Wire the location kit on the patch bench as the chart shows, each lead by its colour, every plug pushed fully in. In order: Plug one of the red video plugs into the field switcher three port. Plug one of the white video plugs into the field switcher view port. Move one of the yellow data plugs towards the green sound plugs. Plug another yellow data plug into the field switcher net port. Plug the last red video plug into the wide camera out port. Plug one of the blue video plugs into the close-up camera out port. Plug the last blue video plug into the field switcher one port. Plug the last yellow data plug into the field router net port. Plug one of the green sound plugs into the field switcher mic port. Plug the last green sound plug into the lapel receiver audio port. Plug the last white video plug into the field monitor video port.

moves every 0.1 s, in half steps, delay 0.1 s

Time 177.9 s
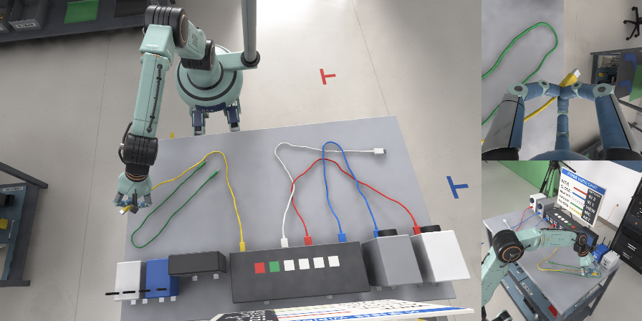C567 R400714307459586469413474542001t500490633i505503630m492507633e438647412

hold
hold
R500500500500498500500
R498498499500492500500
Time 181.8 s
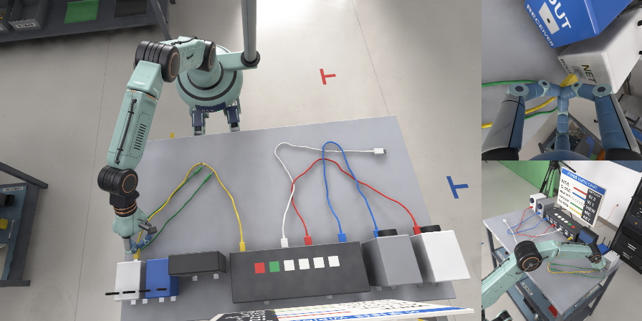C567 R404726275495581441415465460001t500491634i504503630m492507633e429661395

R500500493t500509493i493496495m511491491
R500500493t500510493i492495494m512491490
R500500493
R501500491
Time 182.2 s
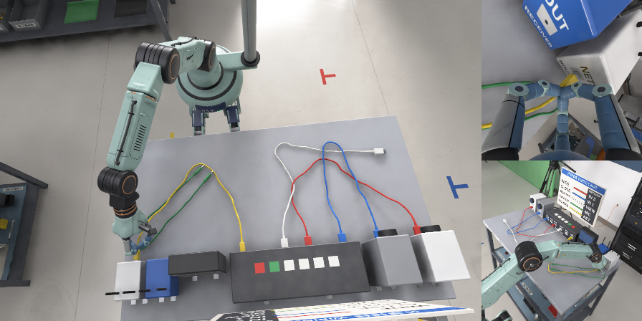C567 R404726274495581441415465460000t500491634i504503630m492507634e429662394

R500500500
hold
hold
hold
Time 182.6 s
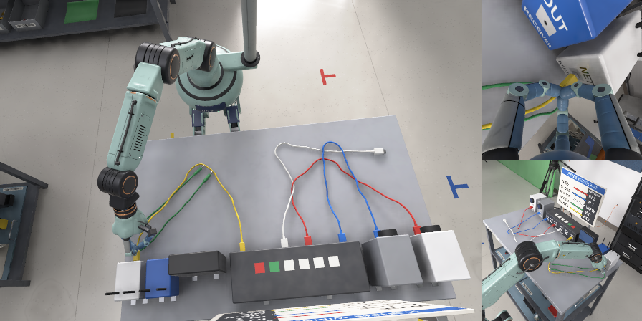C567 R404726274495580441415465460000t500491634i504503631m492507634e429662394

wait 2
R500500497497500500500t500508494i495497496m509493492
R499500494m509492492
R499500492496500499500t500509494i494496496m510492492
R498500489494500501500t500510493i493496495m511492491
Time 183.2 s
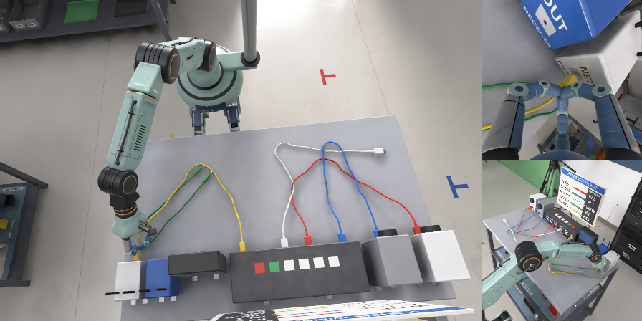C567 R403726274495579439415465460000t500490634i504502630m492506634e429662394

R500500486494500501500i492496494m512491490
R502500484t500511492i491495493m513491489
R502500484497500500500
R502500484
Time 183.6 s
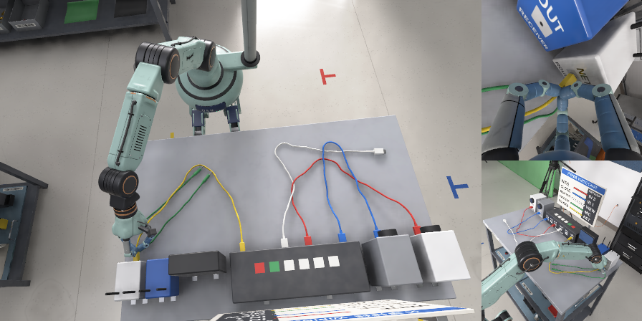C567 R403726273495578438415463461000t500490634i504502630m492506634e429662394

R502500484
R501502481
hold
hold
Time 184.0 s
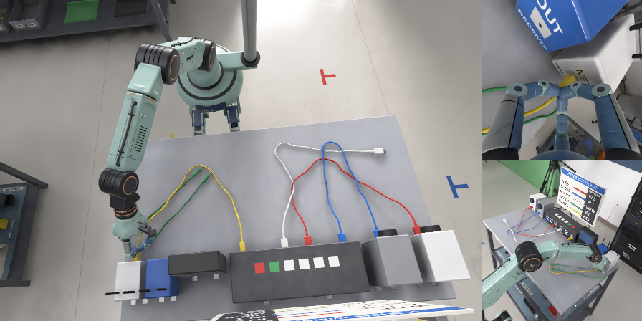C567 R404726272495578438416463461001t500489633i504502630m492505633e429663393

R500502490
R500502497
hold
hold
R500500500i492496494
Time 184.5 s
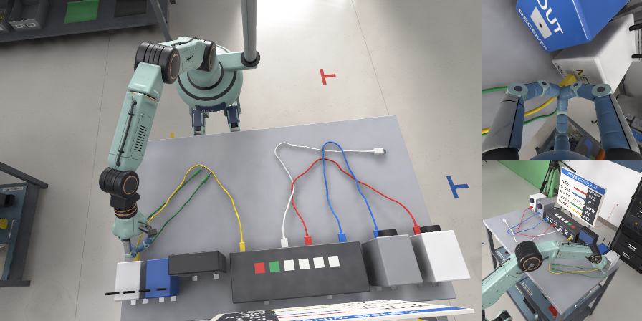C567 R404726272495578437416463461000t500490634i504502630m492506633e429662394

R500500503t500508494i496498496m509494492
R498500506t500499497i505503500m500499496
R499498509t500496499i507504502m496500499
R499492512t500491500i511507503m491503500
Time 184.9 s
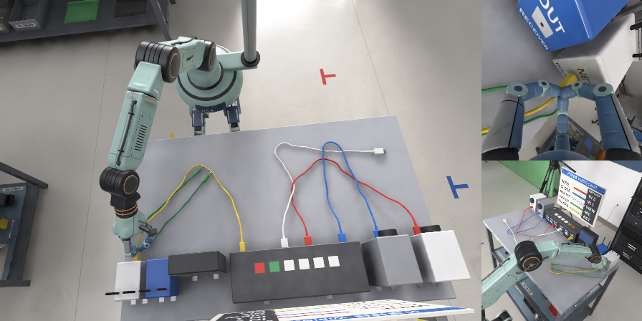C567 R403726273495578437415463461004t500489632i508504630m492506631e429661395

R501486513500498500500t500493501i507504502m493503501
R501484516501488498500t500495500i506504501m495503500
R500478520503478500500t500497500m497502500
R506472529506464499500
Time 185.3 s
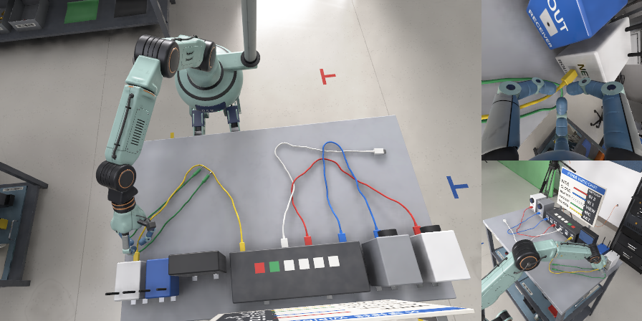C567 R404722277500578438419463454021t500481633i516509633m484509632e429658398

R513468537507452500500i502501500m498501500
R519466538507444500500
R524470539507442500500t500499500
R526476539507442500500
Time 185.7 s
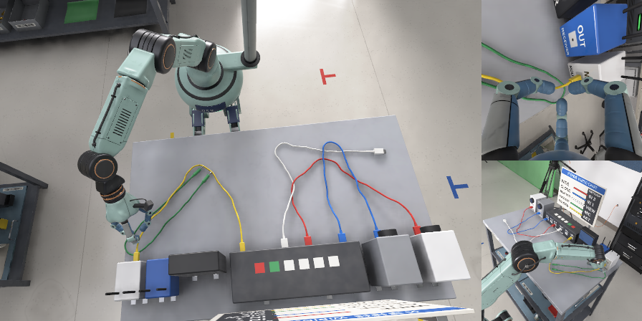C567 R408715286522581446443466425024t500480633i517510633m483510632e426657400

R531480539507442500500t500499500i501501500m499501500
R532486538507442500500t500499500
R535490537506442502500t500499500i501501500m499501500
R535496537506442502500
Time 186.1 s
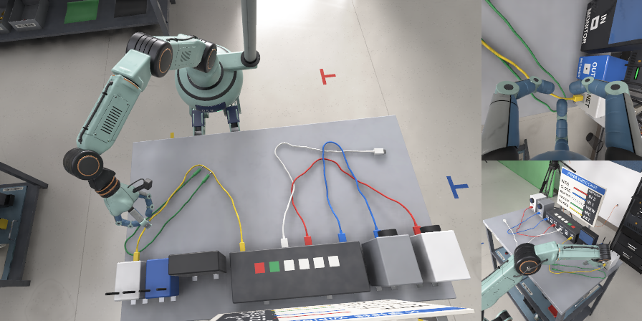C567 R416712294540584463480469407026t500479633i518511633m482511632e423659398

R536498538504440501500t500499500i501500500m499500500
R539504538504440501500i501500500
R540506536503442502500t500499500m499500500
R542510537502442501500t500499500
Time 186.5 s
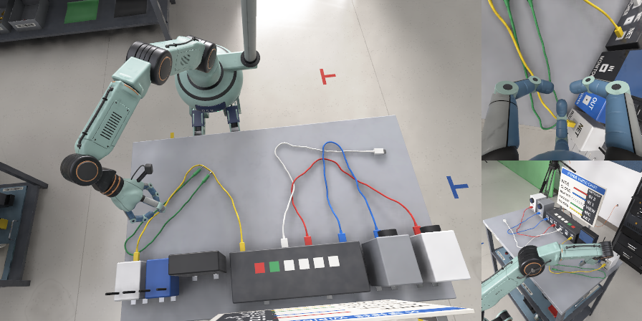C567 R424712303550585485523471407028t500478633i519511633m481511632e423664394

R542514537503442500500
R542518537503442500500
R543522536504440498500
R543524536504442498500
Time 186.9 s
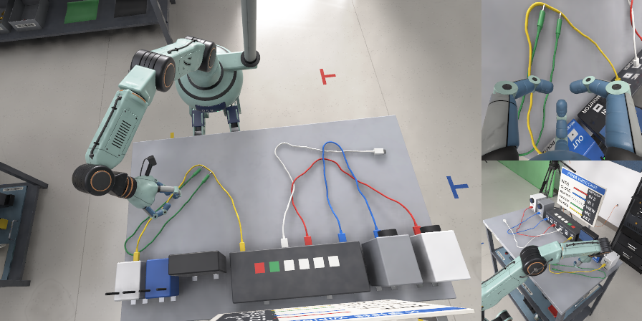C567 R433716312551586509560472425029t500477633i519511633m480511632e425667390

R543532536504442498500
R542534535503444500500
R540536533503444500500
R535536530504450498500
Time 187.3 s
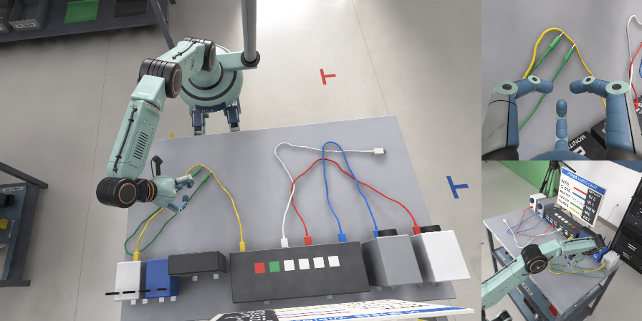C567 R442723321543585531586472457029t500477633i519511633m480511632e431671386

R530534524504458498500
R520526517503468500500
R512520511500476500500
R505512506500488500500
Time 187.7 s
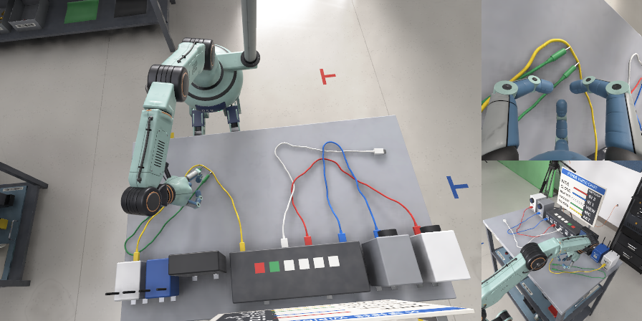C567 R447729325534584542594472480029t500477633i519511633m480511632e435673384

hold
hold
R500500500500500500500t500505500i497498500m504498500
R502500504500498500500t500503499i497498498m503499499
R504502508t500504500i497498500m503498500
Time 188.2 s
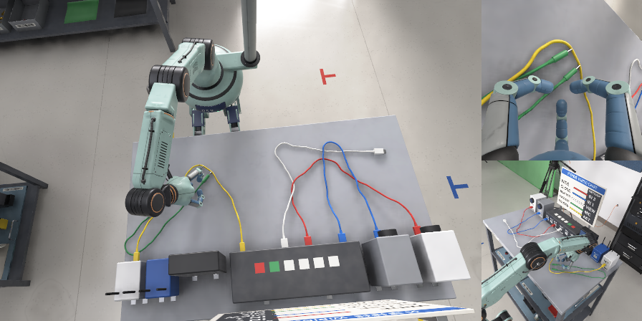C567 R447730325533584543594472481025t500479633i518510633m482510632e435672385

R506504509t500502499i497498498m503498498
R506504509500498500500t500501501i499500501m501499501
R506504509t500501499i497498499m503498499
R506502509t500499500i500500501m499500501
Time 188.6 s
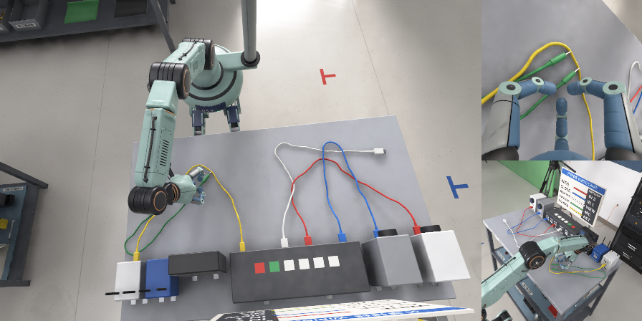C567 R448731327533584544595472483020t500482632i515509632m485509632e436670386

R506504509502498501500t500500501
R506504509t500500501m499501501
R507506507
R505506506i501501500
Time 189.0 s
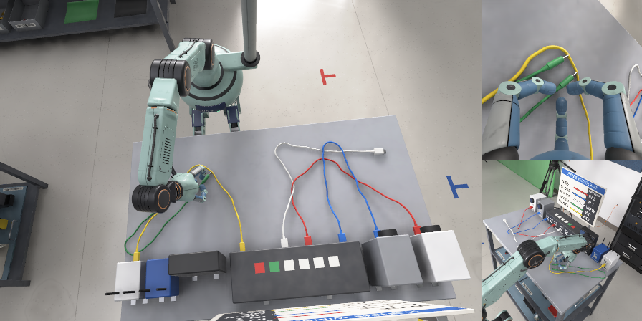C567 R449732329532584545595473483020t500482633i515508632m484509632e437669387

R504506508
R504506505
R503506502
R502508501
